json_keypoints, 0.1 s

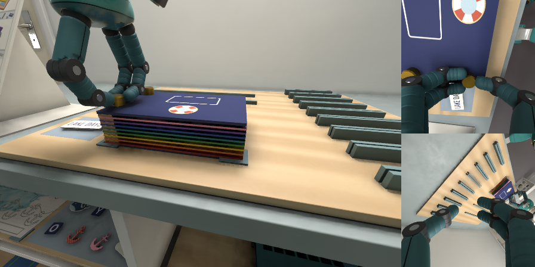R 517 -361 1016, -6 59 -80, -73 52 44, 27, tips 0 -23 145, 12 22 146, -12 21 146. L 362 176 840, -1 0 -100, -100 -3 1, 11, tips 0 18 130, 12 -10 131, -12 -11 131. Base. Head 13 25. Camera 180 21 896, 88 21 -42, 23 -97 0
{"right": {"points": [524.4, -432.2, 1112.3, 534.3, -373.3, 1005.6, 500.0, -348.5, 1026.5], "thumb": [0.0, -22.8, 145.3], "index": [11.5, 21.6, 146.4], "middle": [-11.5, 21.4, 146.2]}, "left": {"points": [363.2, 176.3, 959.9, 347.1, 175.3, 840.0, 377.9, 176.2, 839.8], "thumb": [0.0, 17.5, 129.7], "index": [11.5, -10.2, 130.8], "middle": [-11.5, -10.7, 131.1]}, "base": [0.0, 0.0, 0.000], "head": [0.232, 0.434]}

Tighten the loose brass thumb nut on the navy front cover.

{"right": {"points": [524.0, -432.2, 1112.7, 533.8, -373.1, 1006.0, 499.7, -348.6, 1026.8], "thumb": [0.0, -22.9, 145.0], "index": [11.5, 21.7, 146.3], "middle": [-11.5, 21.5, 146.2]}, "left": {"points": [362.0, 177.8, 960.0, 351.9, 180.6, 840.0, 370.2, 172.3, 839.9], "thumb": [0.0, 9.6, 125.6], "index": [11.5, -3.0, 126.5], "middle": [-11.5, -2.7, 127.3]}, "base": [0.0, 0.1, 0.000]}
